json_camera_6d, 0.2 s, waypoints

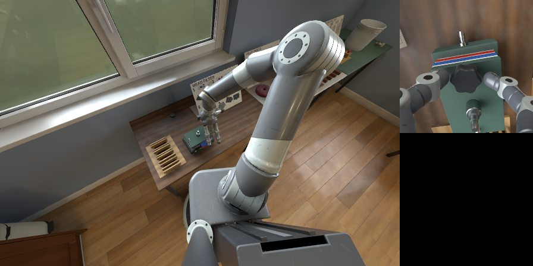R 47 -33 880, 0 51 86, 32 82 -48, 47, tips 0 -36 176, 30 124 157, 0 34 178, -30 124 158. Base. Camera 1605, 0 -51 -86
{"arm": {"position": [0.047, -0.033, 0.880], "rotation": [0.948, -0.275, 0.159, 0.317, 0.815, -0.484], "gripper": 0.047, "thumb": [0.000, -0.036, 0.176], "index": [0.030, 0.124, 0.157], "middle": [0.000, 0.034, 0.178], "ring": [-0.030, 0.124, 0.158]}, "base": [0.000, 0.000, 0.000]}

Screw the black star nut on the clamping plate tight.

{"arm": {"position": [0.047, -0.033, 0.880], "rotation": [0.950, -0.271, 0.157, 0.313, 0.816, -0.486], "gripper": 0.033, "thumb": [0.000, -0.030, 0.176], "index": [0.030, 0.125, 0.157], "middle": [0.000, 0.027, 0.178], "ring": [-0.030, 0.124, 0.158]}, "base": [0.000, 0.000, 0.000]}
